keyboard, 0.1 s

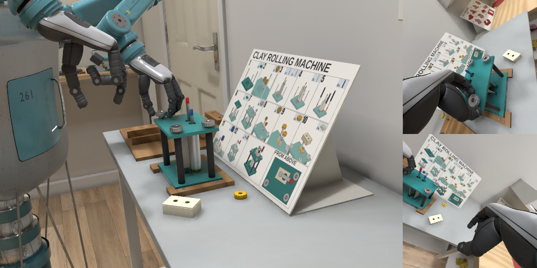R -170 130 661, 0 100 0, 100 0 8, 24, tips 15 19 125, 15 74 125, 6 43 74. L -114 239 995, 3 100 8, -94 0 35, 34, tips 15 -22 125, 24 -72 125, 7 -71 125. Base. Camera 393, -2 29 96, 100 8 0

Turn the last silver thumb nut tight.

L> r1 k2 q3 j1
